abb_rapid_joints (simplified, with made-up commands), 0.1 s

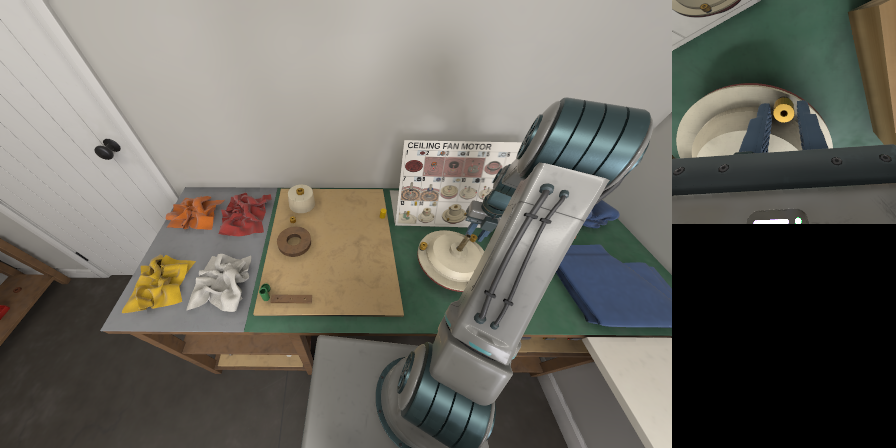R joints 23 36 -5 102 4 42 -15, 520 -232 88, 0 0 -100, -26 -96 0, 26. Torso joints 530. Base. Camera 0 158 717, 64 7 -77, 10 -99 0
MoveAbsJ [23.1,35.9,-4.9,102.2,4.3,42.1,-15.0], v10, fine, tool0;
g_MoveTo 26.2;
Set_torso [530.1];
Set_base [0.0,0.0,0.0];

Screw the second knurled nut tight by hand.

MoveAbsJ [23.7,35.9,-4.1,102.2,3.5,42.1,-17.9], v40, fine, tool0;
